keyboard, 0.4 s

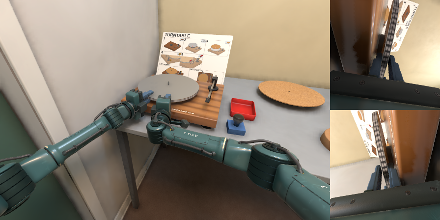R 12 331 579, 18 0 98, 0 100 0, 17. L -64 331 612, 55 1 83, 0 -100 1, 17. Base. Head -1 34. Camera 411, 0 55 83, 100 0 0

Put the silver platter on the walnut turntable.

R> a14 r11 s49 k1 q2 l1 x1 L> a17 r11 s58 i1 q1 x1
